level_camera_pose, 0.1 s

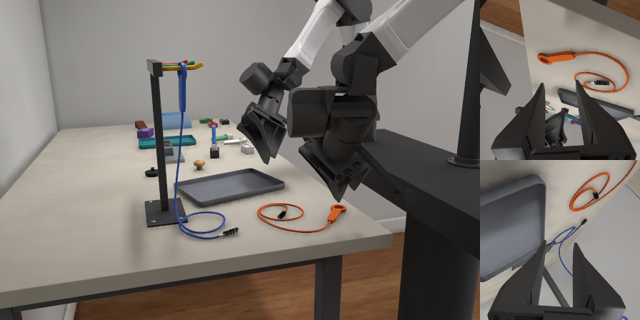R 65 251 941, -29 60 -75, 44 -61 -66, 32. L 182 251 690, -4 72 69, -80 39 -45, 36. Camera 331, -1 26 96, 100 3 0
R516563485471560425544439434032 L545563422496572569420539455036

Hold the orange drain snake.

R516563483472562427552446434032 L544563424500574568413533464036
